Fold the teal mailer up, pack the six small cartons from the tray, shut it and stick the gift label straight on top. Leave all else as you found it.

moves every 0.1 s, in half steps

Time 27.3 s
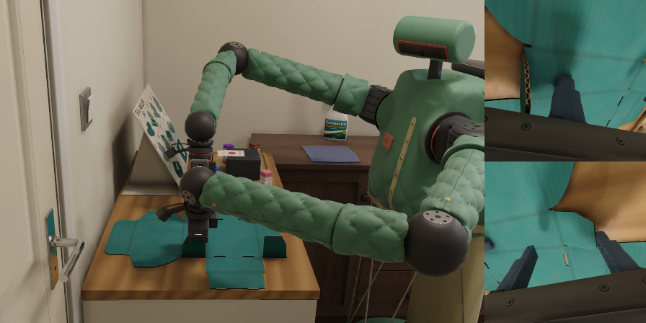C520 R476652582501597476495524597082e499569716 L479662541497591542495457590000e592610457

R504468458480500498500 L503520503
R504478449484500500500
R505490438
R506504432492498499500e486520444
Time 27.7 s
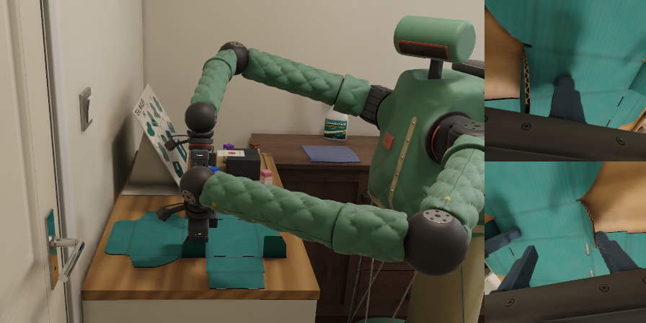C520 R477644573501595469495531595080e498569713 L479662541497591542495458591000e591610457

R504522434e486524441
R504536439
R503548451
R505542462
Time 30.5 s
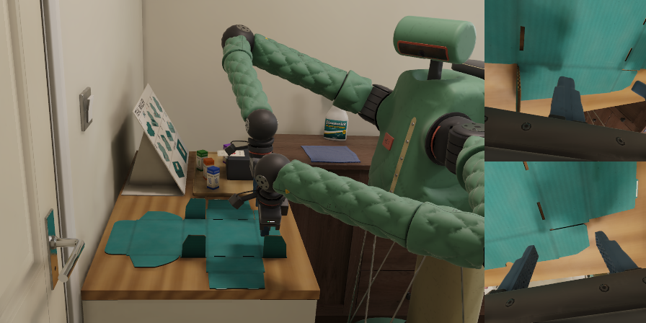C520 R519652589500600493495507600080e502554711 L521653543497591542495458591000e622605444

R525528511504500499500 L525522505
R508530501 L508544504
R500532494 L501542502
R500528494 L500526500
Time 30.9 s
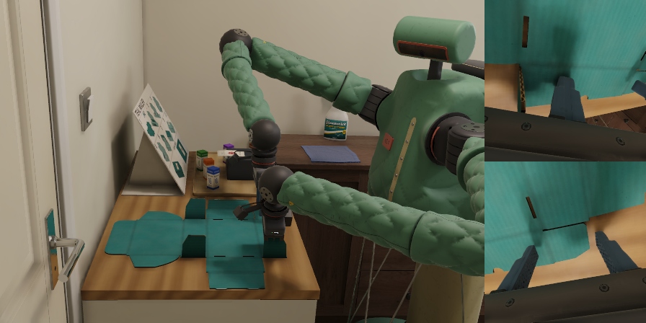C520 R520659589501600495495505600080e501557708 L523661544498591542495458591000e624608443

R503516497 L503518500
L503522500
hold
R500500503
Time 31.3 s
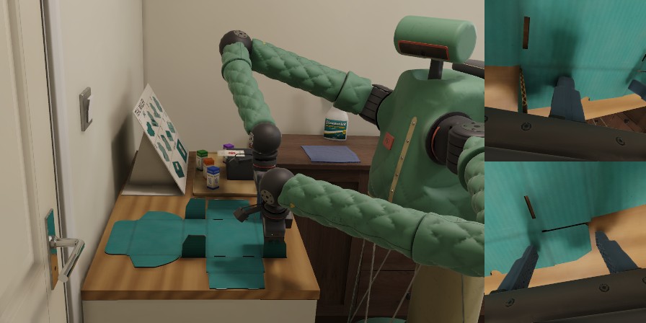C520 R521660589500600495495505600080e500559707 L523662544497590543496457590000e625609443

hold
hold
R502504499
R502510496501498502500
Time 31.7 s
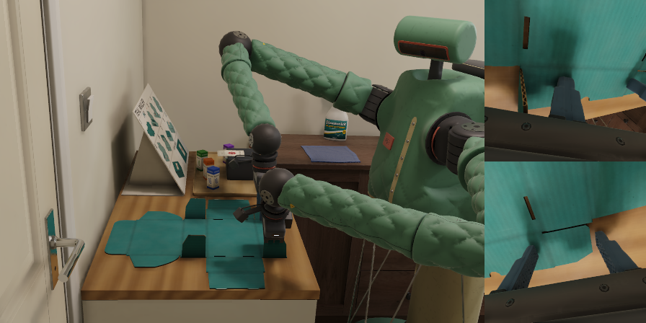C520 R521662588500600495495505600080e500559707 L523662544497590543496457590000e625609443

R502508490e496504477 L503520500
R501500486
R502494487
R501488492496500498500
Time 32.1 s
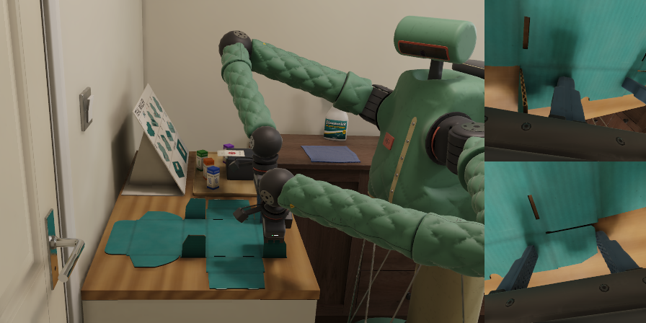C520 R521662587500600496494504600082e500559703 L523662543498590543495457590000e625609443

R501478492489500499500 L503520503
R501472492482500500500
R501464489473500499500
R501460486467500499500
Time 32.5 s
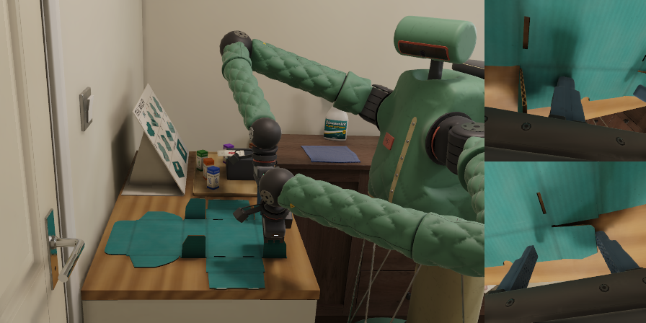C520 R521656586501599483494517598082e500559710 L523662543497590543495457590000e625609443

R502458477467500499500e503518550
R501462470473500499500
R504466458479500500500
R503474448484500500500
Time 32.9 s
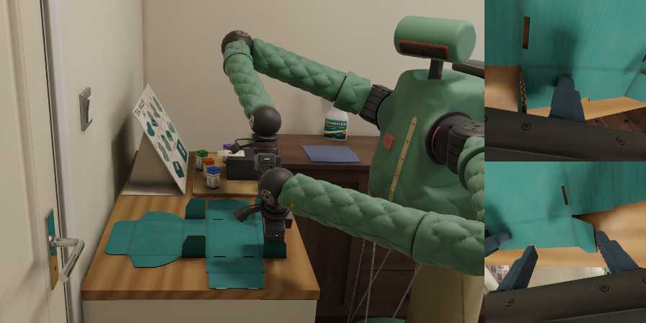C520 R521647580501595470495530595081e501560717 L523662543497591542495458590000e625609443

R504488436489498499500
R506502432e486514446
R504520434e485520439
R504536439e483530443
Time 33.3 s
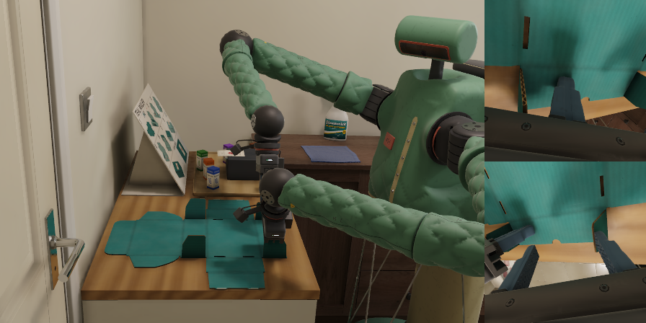C520 R522645567502595469494531595079e500558705 L523662543497590543495457590000e624609443

R503548451e484536450
R502540462
R505526475
R503522485
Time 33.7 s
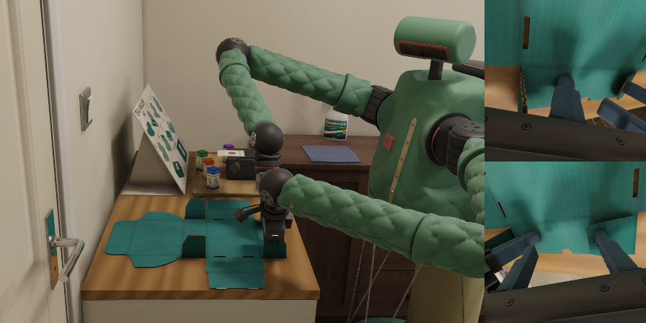C520 R522654559502594467494533594080e498564696 L523662543498590543495457590000e624609443

R502518493
R502512499
R503506500
R501500502
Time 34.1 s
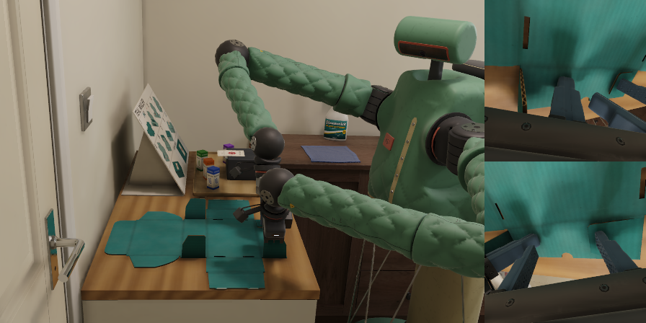C520 R522656558502594467494533594080e497565694 L523662543497590543495457590000e624609443

R502484506
R502468512
R500454518
R499448524e508478525 L503514503
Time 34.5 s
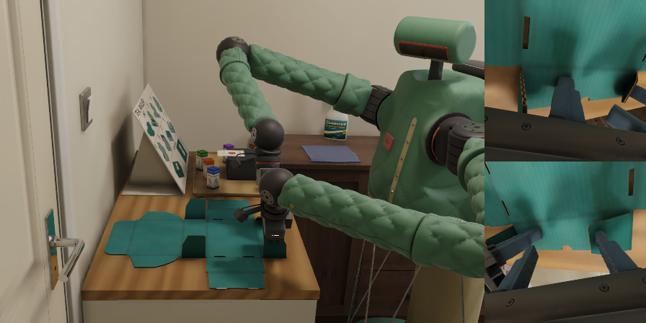C520 R522649561502594466494534594080e498563698 L523662543497590543495457590000e624609443

R499442530503502500500 L503490503
R500442531507504499500 L500466506
R502462524509516498500 L490464516e474488506
R501484520507530496500 L479476525501500502500e462490511
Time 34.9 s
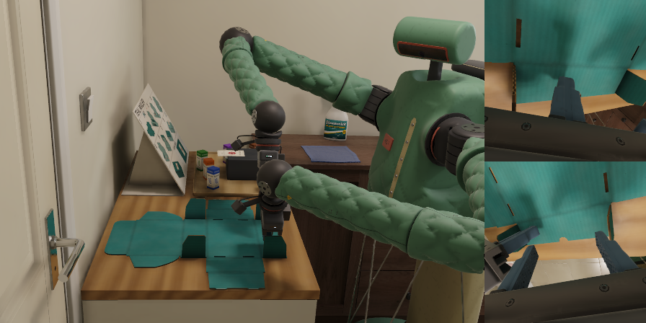C520 R522640566500596471503529596080e501555703 L521657545498591542495457590000e623607444

R501498517506536495500 L474490528503500500500
R500500516506538495500 L471492527503500500500
R500502516506538495500e505484488 L469494529503500500500
R500498516506536495500e505482488 L471492527503500500500
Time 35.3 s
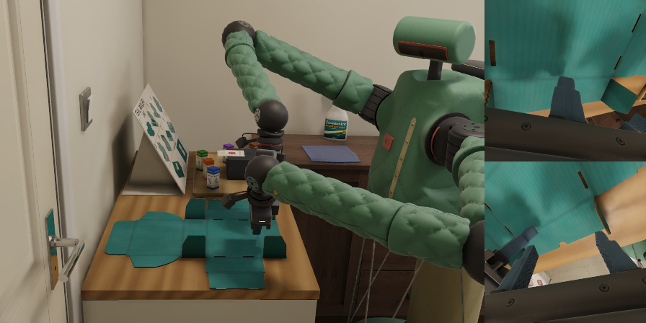C520 R521641569496597476531524592080e503550702 L515656551498589545495455589000e615607446

R503498516506536495500e504486489 L472492529504498502500
R503498516506538495500e504488486 L472492529504498502500
R502500514506538495500e504490486 L474494528503500500500
R500500516506536495500e504490486 L472492529503500500500
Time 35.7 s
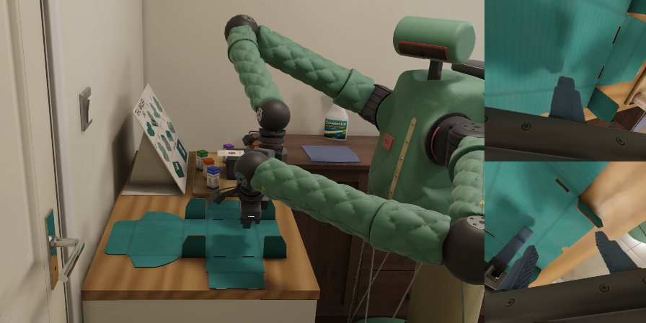C520 R522641572494598482557518580080e505545700 L508655556498588547495453588000e607607449

R500500516506536495500e502492487 L471492527503500500500
R503498516506538495500e502492487 L471492527503500500500
R503498516506538495500e502492487 L471492527504500502500
R501498517506536495500e502492487 L474492528
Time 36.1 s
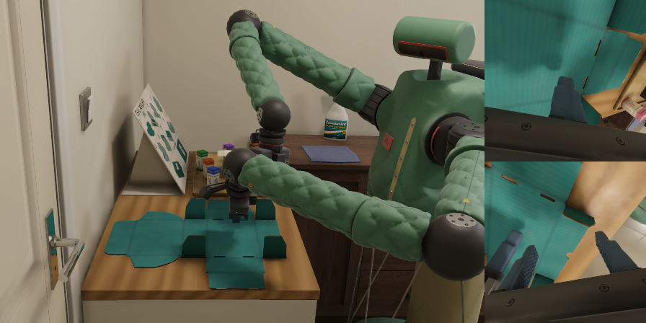C520 R521641575494599487576513564080e507541699 L502653561497587549495451587000e600608453

R503498516506536495500e502494487 L486494517
R503498516506536495500e501496486
R503500516506538495500e501496486 L501498502
R502498514506538495500e501496489
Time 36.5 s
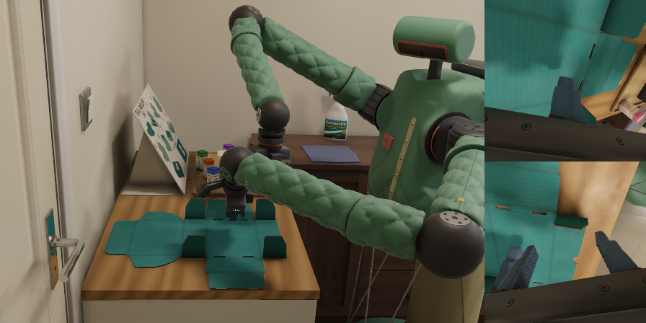C520 R522641578496600494592506538080e509537698 L500653563497587550495450587000e597608454

R502498514506536495500e501498489
R503498516506536495500e501500489
R502504514506532495500e498502488
R502512512505528496500
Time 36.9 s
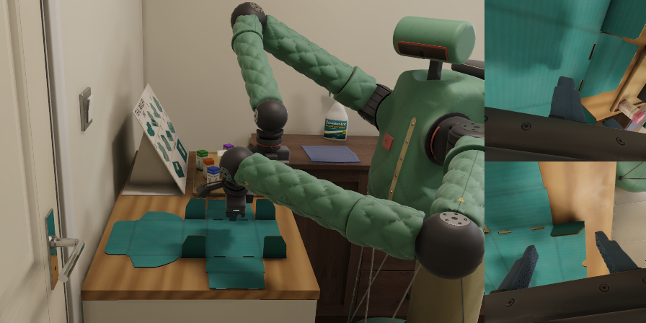C520 R522642581499600499599501513080e510534696 L500653563497587550495450587000e597608454

R502532509503518497500
R502552506502510499500
R501552504
R503540503e484528482 L500502503
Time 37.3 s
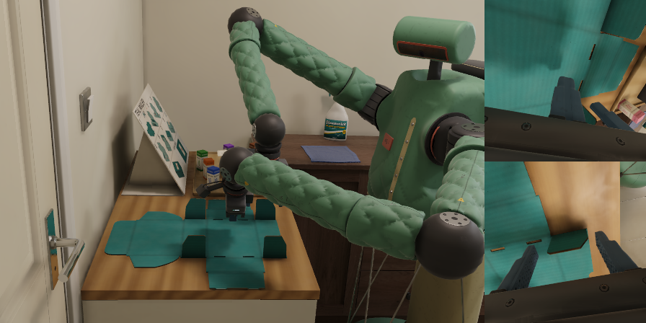C520 R522652582500600501600500506080e508538693 L500653563497587550495450587000e597608454

R503520503e490518488 L502522506
R503506503e492514491 L502542509
Re493512495 L501538507
L501528504
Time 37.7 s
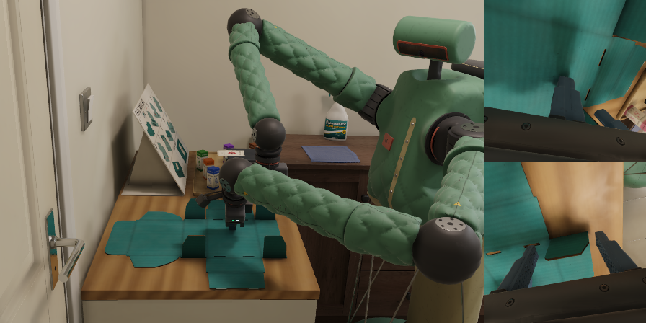C520 R522654582499600500600500506080e508539692 L500660564497587550495450587000e597611454

L501520502
L501522502
L501522502
hold
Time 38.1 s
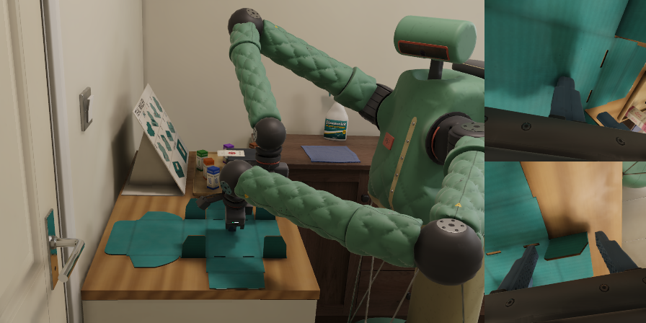C520 R522654582499600500600501506080e508539692 L500662564496586550495450586000e597612454

hold
hold
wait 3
R498496501
hold
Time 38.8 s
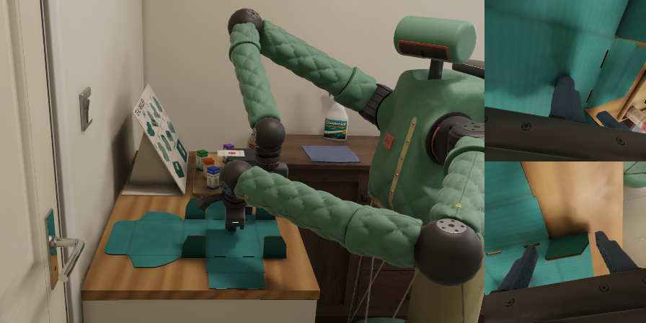C520 R522654582499600500600501506080e507539692 L500662564497586551495449586000e597612454

hold
hold
R493498501499502498500
R483498499
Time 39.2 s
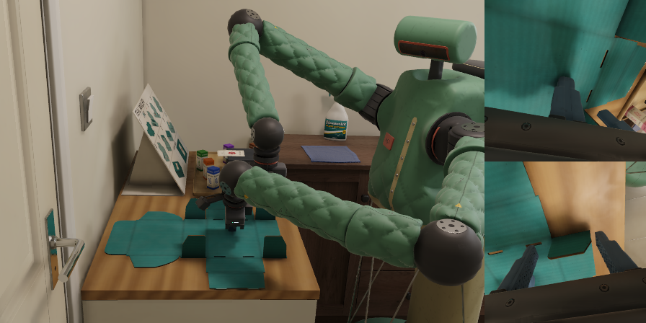C520 R520654582500600500600500505080e507540692 L500662564497586551495449586000e597612454

R482490500
R484482500
R479476500
R472476500
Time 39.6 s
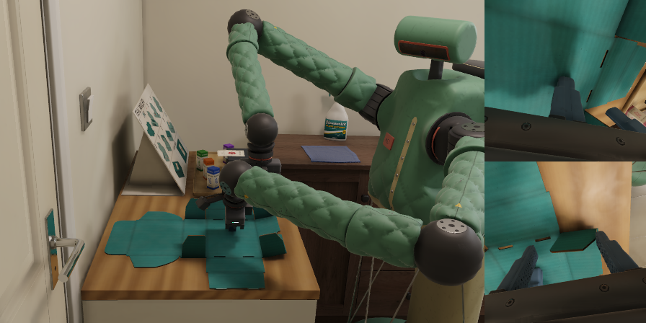C520 R517651581501600500600499506081e507540694 L500662564497586551495449586000e597612454

R466478500e501498502
R459480501e502500499
R455486499e496508498
R455494499
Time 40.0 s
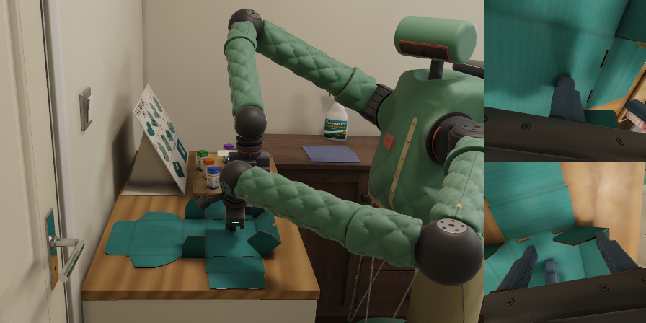C520 R509646581502600500600498506081e507540696 L500662564497586550495449586000e597612454

R455500499
R456506501
R462512501
R467516502
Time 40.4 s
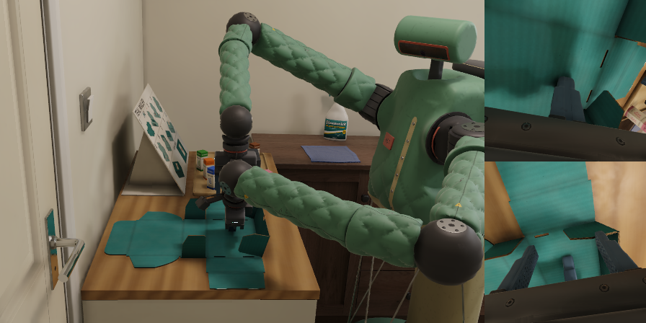C520 R501646580502600500600498505080e506543697 L500662564497586550495449586000e597612454

R479516502
R486510502
R494480502501500504500
R494450502
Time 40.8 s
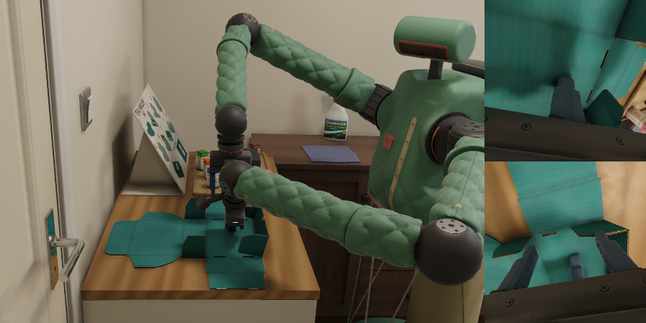C520 R497644580501600501600499505080e506543697 L500662564497586551495449586000e597612454

R463456500e504492499
R429484497e492516491
R411502497e484532484
R412510498e480538483
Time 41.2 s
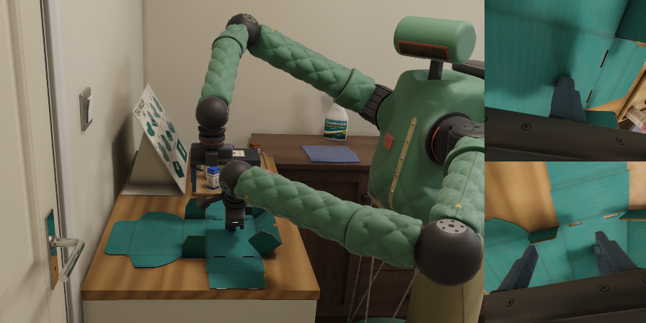C520 R482641579500600501600500505080e505544697 L500662564497586551495449586000e597612454

R438526500e482538481
R466540500
R488552502
R498554501
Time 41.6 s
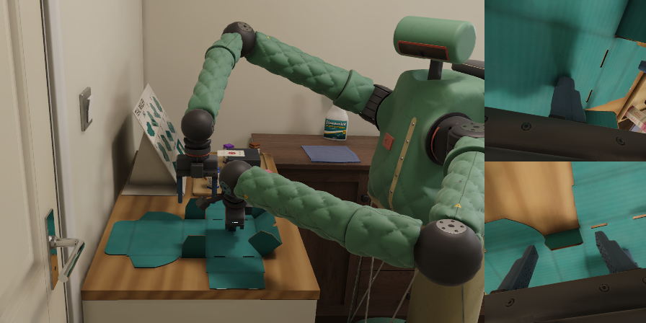C520 R475651579500600501600500505080e503550695 L500662564497586551495449586000e597612454

R510536502
R515508503
R518490503
R518482503
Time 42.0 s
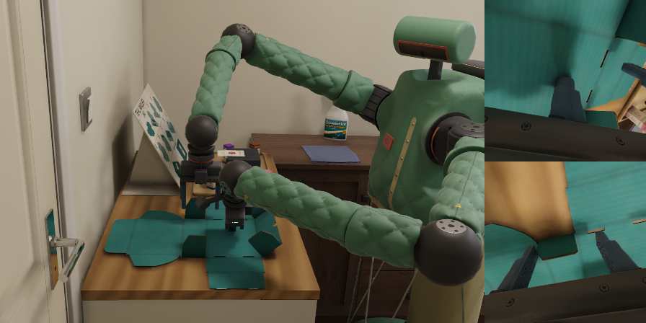C520 R478654579500600500600500505081e502552694 L500662564497586550495449586000e597612454

R521478503
R528474502
R537474503500500494500e503492497
R542476504499500490500
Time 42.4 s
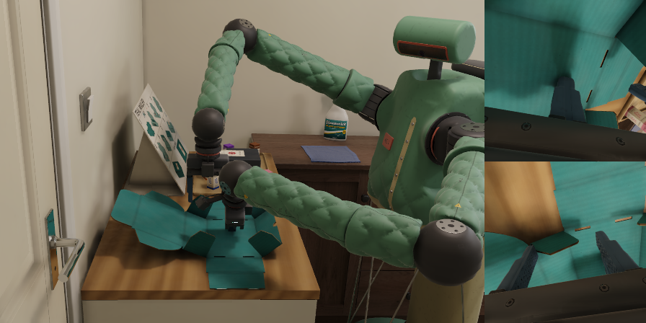C520 R482649579500600500600500505081e504548696 L500662564497586550495449586000e597612454

R547482502500500487500
R546488505501500483500
R546496505502500480500
R542502504502500480500
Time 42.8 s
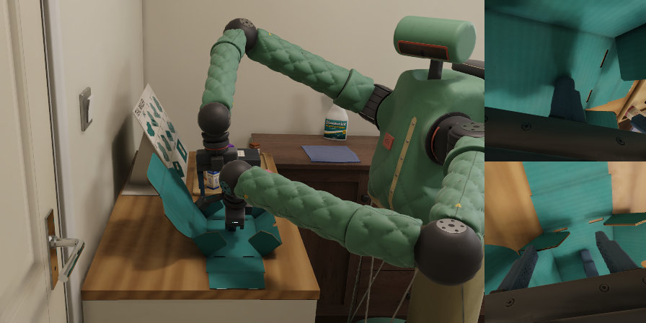C520 R492644580510599500599490505080e504548698 L500662564497586550495449586000e597612454

R538508505502498480500
R532512504501498483500 L503516503
R520512502 L501496502
R510512502 L503470497
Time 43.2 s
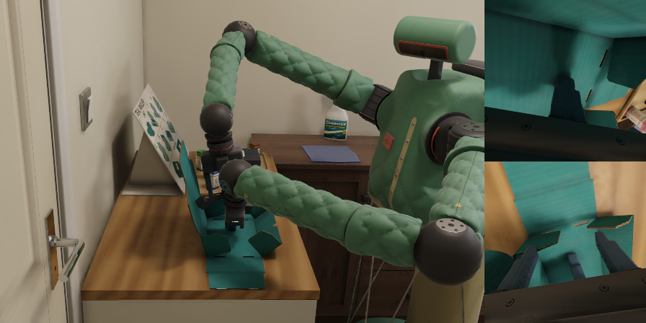C520 R496644580517599501598483505080e503550698 L500661564497587550495450586000e597612454

L516440481492500499500
L533422467484500500500e515450490
Re492518491 L543418458479500500500
L547422453477502498500e528452487
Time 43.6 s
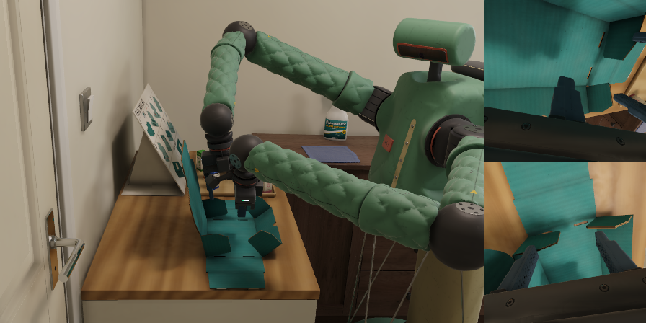C520 R497644580517599501598483505080e503550699 L507645556497592539495460592000e602602451

Re488516489 L550438442475500498500
L558466435471500496500e537476485
L561478427466500497500e541482484
L566498423463500497500e544490484
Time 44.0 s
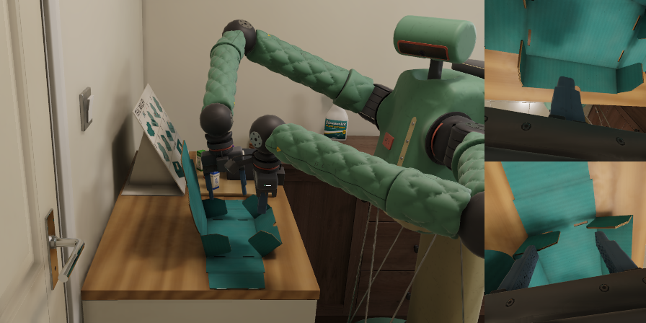C520 R497644580517599501598483506080e503549698 L519638541499598518494482598000e612595447

L563502426466500497500e545488485
L554510436469500497500e541492486
L530528461480502498500
L510540484
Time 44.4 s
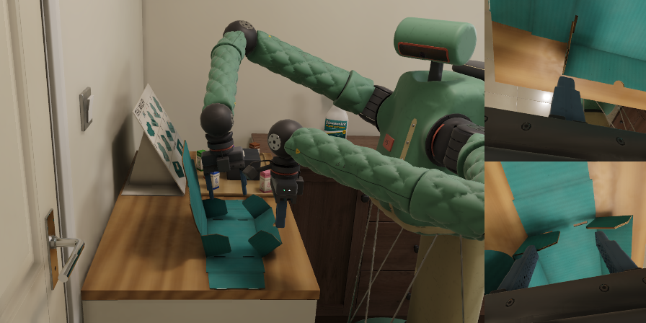C520 R497644580517599501598483506080e503550699 L528642529500600501495499600000e621593445

L500530497496500498500
L501510502
L503498503500500500500
hold
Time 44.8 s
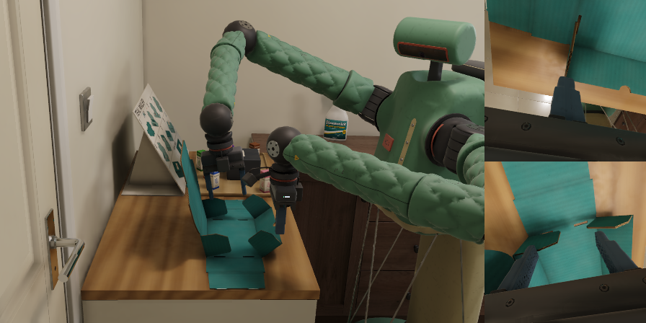C520 R496644580517599501598483506080e503549699 L528645529500600500494500600000e621594444

L498500501
L487504500
L477506501
L472504500
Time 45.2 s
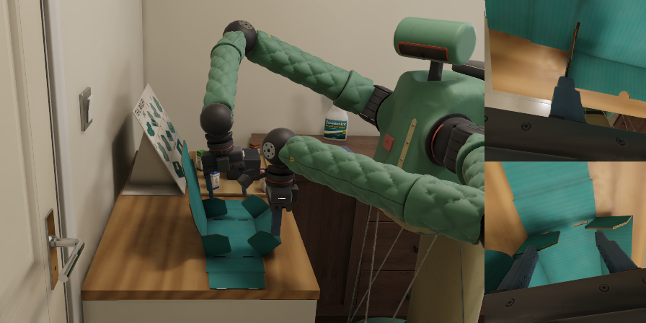C520 R497644580517599501598483506080e503550699 L525646529500600500495500600000e619595445

L472502500
L469506500
L469508500
L469512500
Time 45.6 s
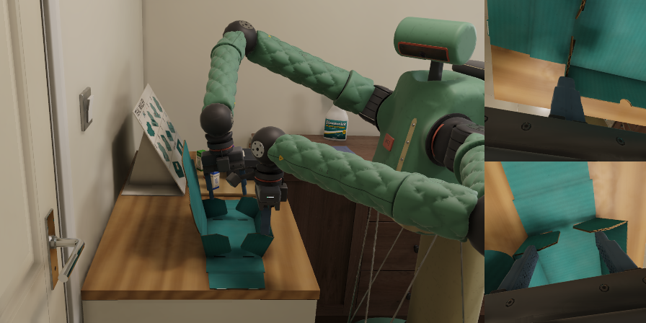C520 R497644580517599501598483506080e503550698 L519645528500600500494500600000e614595447

L470516502
L476518502
R504512505500500497500 L482518500e480506507
R508516504500500506500 L490516501e484504506
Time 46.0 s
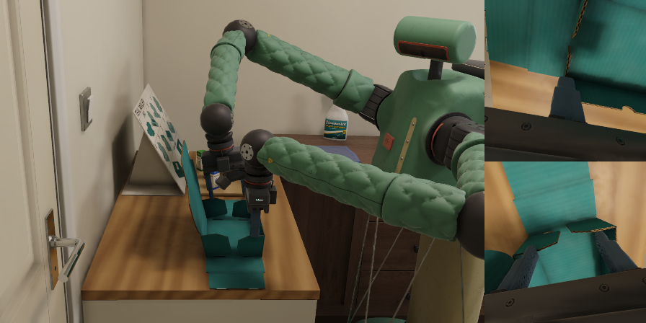C520 R497644580516599501599484506080e503549698 L513647528500600500494500600000e610595448

R511522504500500516500
R514524504500500521500
R511526504498500520500 L503510503
R505524503499502511500 L501502502
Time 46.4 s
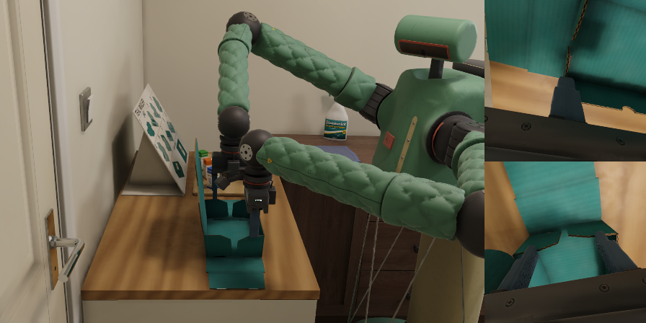C520 R499647580499600500600501506079e506542696 L513647528500600500494500600000e610595448

R501522504 L501490502
R501522504502500496500 L499476496
L498464486
L495472454
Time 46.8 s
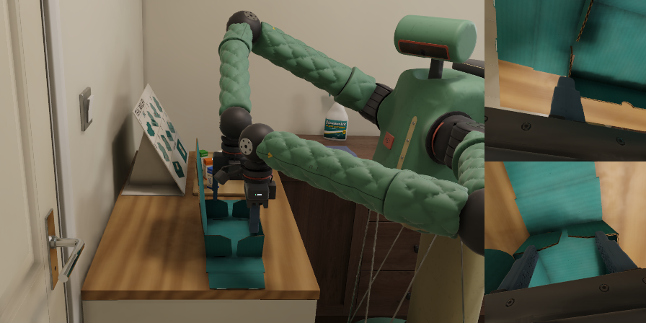C520 R499647580498600500600502506080e506542696 L512642525500600500495500600000e611594448

L489488422
L485504408e532508488
L482516413e526506491
R500522506 L478528419
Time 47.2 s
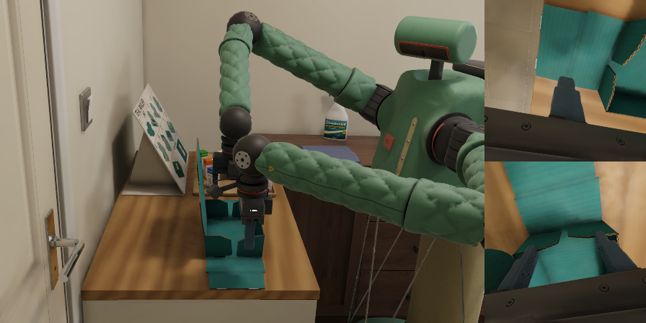C520 R499647580499600500600501506079e506542696 L509645506500600500494500600000e618594445

L478538424
L478548427
L480552436
L487550463
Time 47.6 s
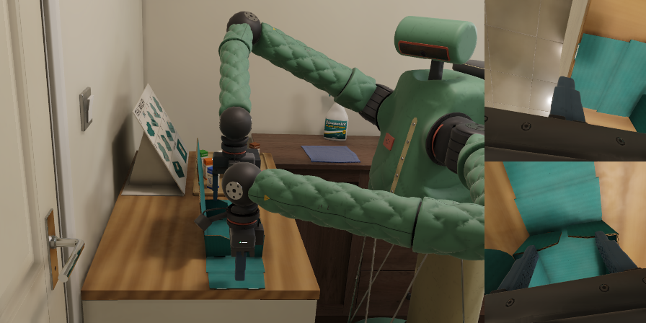C520 R499647580499600500600501506079e506542696 L504656491501600500494500600000e621599444

L495542488
L497522500e490504503
L500506503
hold
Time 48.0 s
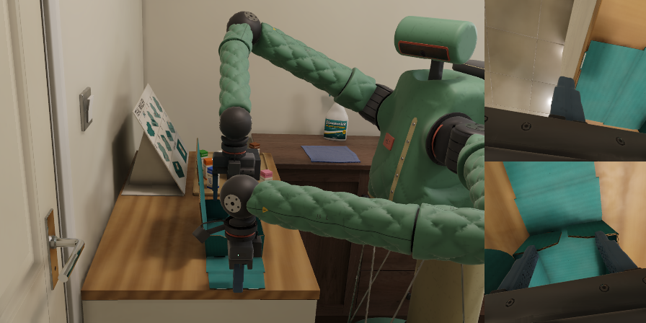C520 R499647580499600500600501506079e506542696 L504661490500600500494500600000e621600444

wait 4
L500496503
hold
hold
hold
L500504503
L501510504
L502508506
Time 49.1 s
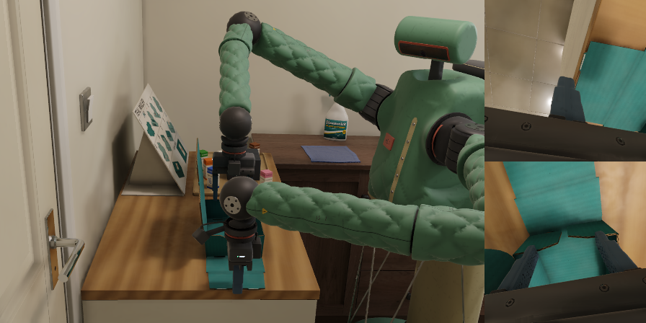C520 R499647580499600500600501506079e506542696 L503662490500600500494500600000e621600444

L501502507
L499498508
L501498510
L501500510
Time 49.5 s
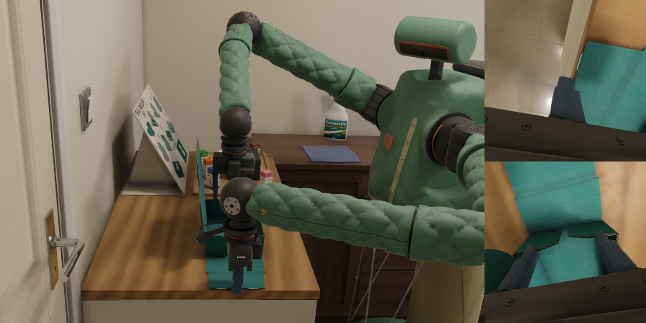C520 R499647580499600500600501506079e506542696 L503662492500600500494500600000e620601444

L501498510503500500500
L499490508511500501500
L501482510523500502500
L501478510531500503500
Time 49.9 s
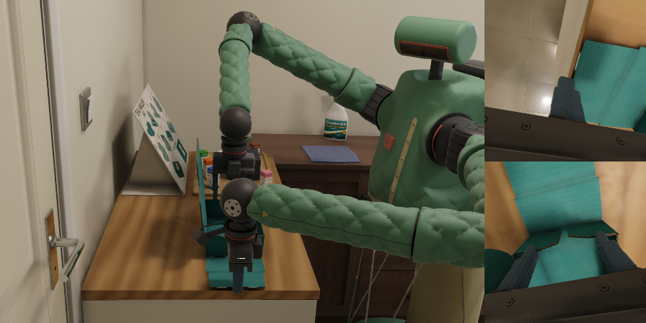C520 R499647580499600500600501506079e506542696 L503661492500600508494492599000e622601444

L500476513535500502500
L499476517535500502500
L498474523534500503500
L499476533529500504500
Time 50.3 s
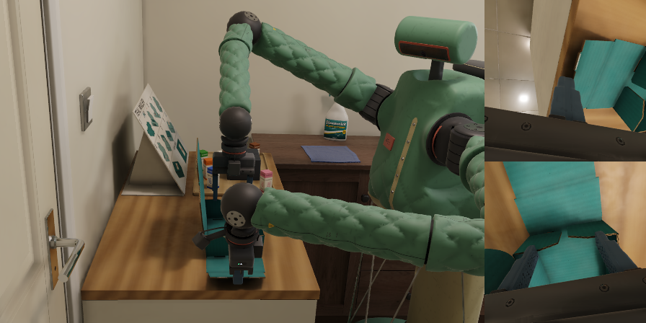C520 R499647580499600500600501506079e506542697 L503657494499595530494470595000e626604443

L498480541525500502500e496506501
L497482549520502502500
L497484552511502501500
L499478551502500499500
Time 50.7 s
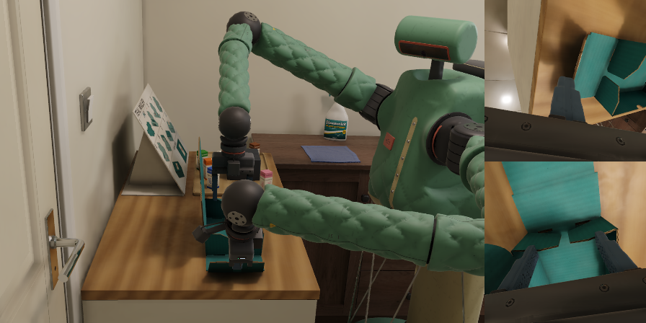C520 R499647580499600500600501506079e506542697 L503651501497589545495455589000e626604443

L499472551492500499500
L498466554479502500500
L499458551469500500500
L502464546470500502500
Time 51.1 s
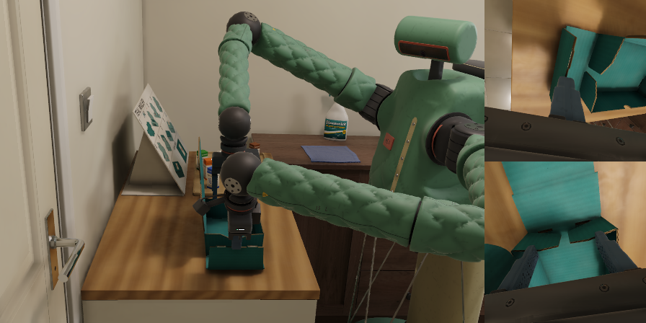C520 R499647580499600500600501506079e506542697 L502644512498595532494468594000e619600445

L503478534477500504500
L503484529478498505500e472482510
L505484527478498505500e477476509
L506488529481500506500
